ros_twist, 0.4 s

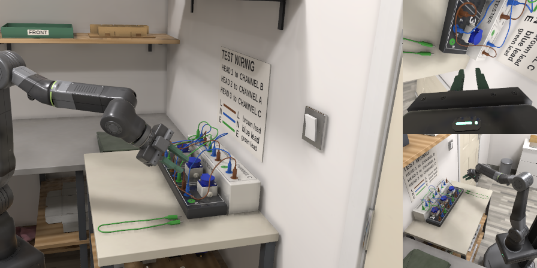R 376 -529 174, 63 -46 -62, 73 7 68, 27. Base. Camera -481 -1269 636, 75 59 -31, 63 -78 4

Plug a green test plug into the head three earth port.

twist: {linear: {x: -0.090, y: 0.066, z: -0.137}, angular: {x: -0.90, y: 0.99, z: 1.09}}
gripper: {position: 0.027}
cmd_vel: {linear: {x: 0.000, y: 0.000}, angular: {z: 0.000}}
